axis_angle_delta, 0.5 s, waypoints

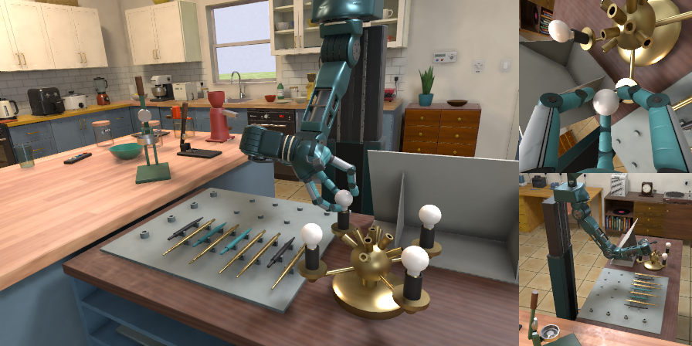R 488 134 173, -25 59 -77, 4 -79 -62, 41, tips 0 -28 152, 26 15 152, -25 14 152. Base. Camera 1201 335 481, -82 -48 -31, -49 87 -6

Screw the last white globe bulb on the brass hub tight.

position: -0.2 0.0 -0.1; rotation: 0.00 0.00 -1.00 24.0; gripper: 2.2; thumb: 0.0 0.9 -0.3; index: -1.2 -0.7 -0.5; middle: 1.2 -0.7 -0.5
base: 0.0 0.0 0.0
